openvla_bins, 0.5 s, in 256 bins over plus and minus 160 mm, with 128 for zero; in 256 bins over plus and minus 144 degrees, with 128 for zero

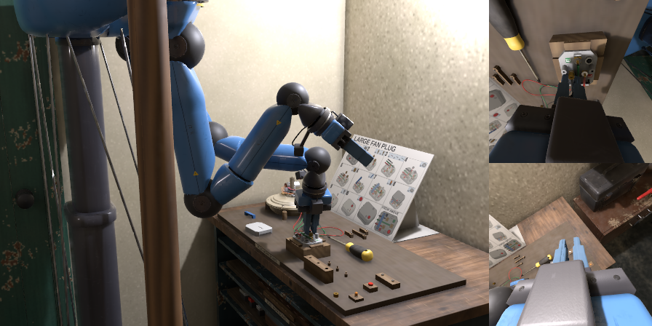R 285 -11 1304, 78 61 13, -1 23 -97, 14. L 191 190 1603, -3 88 47, -99 5 -15, 11. Base. Camera 638, -2 -97 -23

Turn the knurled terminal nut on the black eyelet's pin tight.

128 128 128 128 128 128 39 127 128 127 128 116 125 70 128 128 128
